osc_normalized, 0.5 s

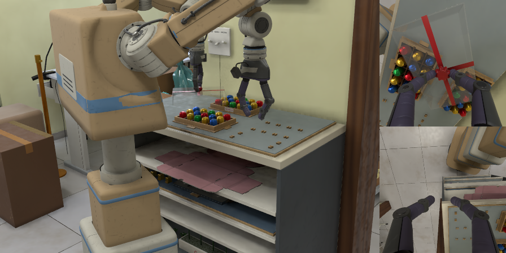R 316 -260 183, 0 0 -100, -26 96 0, 30, tips 0 -24 146, 0 23 146. L 433 310 120, 0 0 -100, 65 76 0, 23, tips 0 20 146, 0 -20 146. Base. Camera -338 -1240 550, 40 86 -32, 90 -44 -4

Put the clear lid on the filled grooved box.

[0.000, 0.000, 0.000, 0.000, 0.000, 0.000, 0.52, 0.000, 0.000, 0.000, 0.000, 0.000, 0.000, -0.097, -0.332, -0.002, -0.004, -0.011, -0.553, 0.87, 0.000, 0.000, 0.000, 0.000, 0.000, 0.000, 0.000, 0.000, 0.000]
